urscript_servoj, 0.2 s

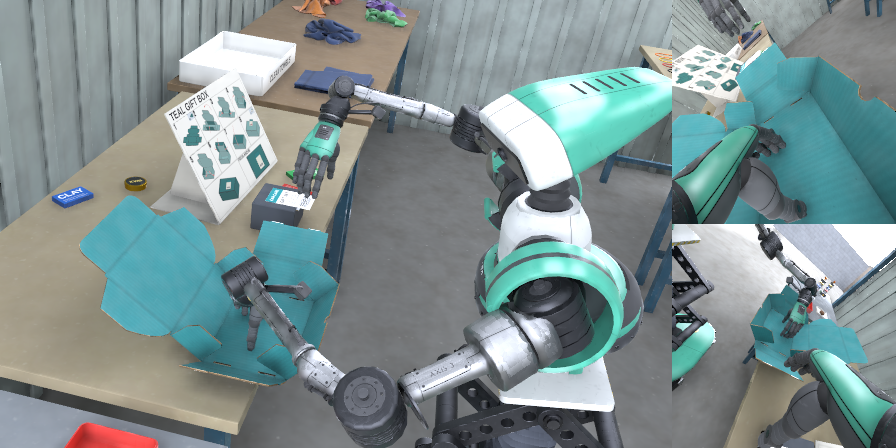R joints 96 74 -76 89 122 -84 -64, 490 -336 980, 0 1 -100, 18 98 1, 96, tips 16 -9 124, 21 104 124, 4 106 125, -13 107 121, -29 104 102. L joints 67 29 -61 83 84 -67 -41, 539 20 816, 1 -1 -100, -13 99 -1, 79, tips 15 1 124, 21 -93 126, 4 -93 125, -12 -94 122, -28 -94 108. Torso joints 204. Base. Camera 306 1053 1683, 8 -86 -50, -98 -17 12
servoj([1.6678, 1.2947, -1.3237, 1.5505, 2.1337, -1.4581, -1.1158]) # right
rq_move(0) # right
set_thumb([0.016, -0.009, 0.124]) # right
set_index([0.021, 0.104, 0.124]) # right
set_middle([0.004, 0.106, 0.125]) # right
set_ring([-0.013, 0.107, 0.121]) # right
set_little([-0.029, 0.104, 0.102]) # right
servoj([1.1644, 0.5074, -1.0587, 1.4557, 1.4616, -1.1760, -0.7184]) # left
rq_move(44) # left
set_thumb([0.015, 0.001, 0.124]) # left
set_index([0.021, -0.093, 0.126]) # left
set_middle([0.004, -0.093, 0.125]) # left
set_ring([-0.012, -0.094, 0.122]) # left
set_little([-0.028, -0.094, 0.108]) # left
set_torso([0.204])
set_base([0.000, 0.000, 0.0000])

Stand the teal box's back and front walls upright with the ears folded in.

servoj([1.6696, 1.1988, -1.3106, 1.5528, 2.0889, -1.4040, -1.0614]) # right
rq_move(57) # right
set_thumb([0.015, 0.005, 0.125]) # right
set_index([0.021, 0.089, 0.125]) # right
set_middle([0.004, 0.093, 0.125]) # right
set_ring([-0.013, 0.094, 0.121]) # right
set_little([-0.028, 0.095, 0.107]) # right
servoj([1.1546, 0.5040, -1.0639, 1.4393, 1.4627, -1.1722, -0.7330]) # left
rq_move(50) # left
set_thumb([0.015, -0.001, 0.124]) # left
set_index([0.022, -0.092, 0.126]) # left
set_middle([0.004, -0.093, 0.126]) # left
set_ring([-0.012, -0.095, 0.122]) # left
set_little([-0.028, -0.095, 0.107]) # left
set_base([0.000, 0.000, 0.0002])
